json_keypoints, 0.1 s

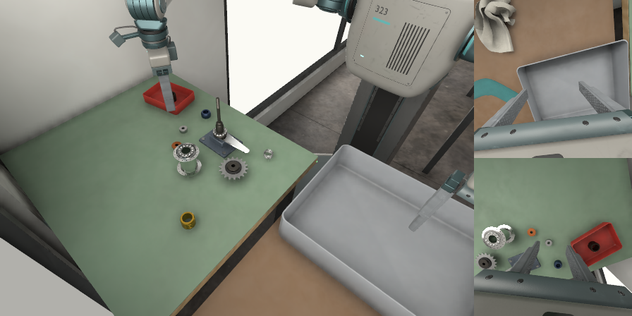R 637 -362 973, 0 -1 -100, -42 -91 1, 66. L 542 364 1022, 0 0 -100, 0 -100 0, 128. Base. Camera 927 256 1459, -44 -49 -75, -74 67 -1
{"right": {"points": [636.5, -361.2, 1092.9, 654.8, -323.3, 972.7, 618.5, -400.8, 973.2]}, "left": {"points": [542.0, 364.4, 1141.8, 541.8, 290.3, 1021.8, 541.7, 438.3, 1021.8]}, "base": [0.0, 0.0, 0.000]}

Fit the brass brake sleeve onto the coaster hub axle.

{"right": {"points": [674.0, -291.4, 1094.9, 692.9, -252.8, 975.0, 656.5, -330.3, 974.9]}, "left": {"points": [541.9, 364.3, 1141.9, 541.8, 290.1, 1022.0, 541.8, 438.1, 1021.8]}, "base": [0.0, 0.1, 0.000]}
